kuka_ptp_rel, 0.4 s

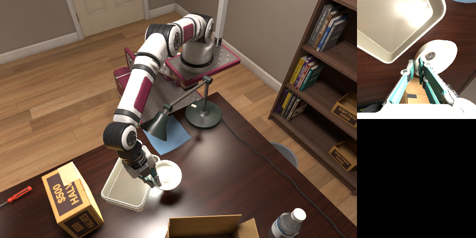R joints 56 62 10 48 9 74 -55, 795 -508 865, 20 21 -96, -4 98 21, 9. Torso joints 328. Camera 1156 -636 1640, -54 34 -77, 53 85 0

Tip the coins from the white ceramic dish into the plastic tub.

PTP_REL {A1 1.80, A2 -3.56, A3 -5.30, A4 2.53, A5 -6.52, A6 -0.33, A7 -3.00}
GRIP(0.0)
